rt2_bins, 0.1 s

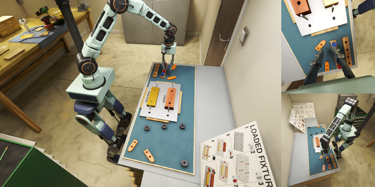R 460 318 110, 0 -1 -100, -100 0 0, 38. Base. Camera 549 -608 786, -23 66 -72, 96 25 -8

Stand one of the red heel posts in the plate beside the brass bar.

0 124 148 128 128 128 128 185 128 128 128
